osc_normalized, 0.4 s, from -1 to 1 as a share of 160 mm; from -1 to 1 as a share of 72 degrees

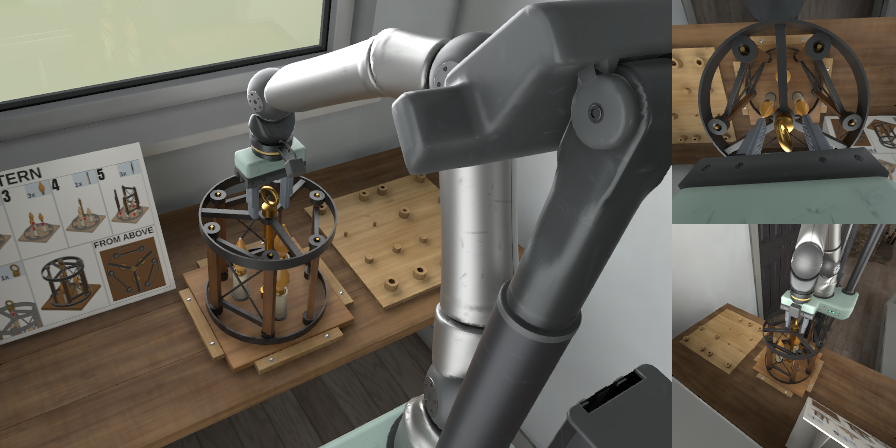R 522 41 1016, 0 0 -100, -6 100 0, 52. Camera -203 416 1719, 60 -44 -67, -51 -85 10

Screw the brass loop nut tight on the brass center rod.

[0.000, -0.001, -0.006, 0.000, 0.000, 0.003, 0.72]
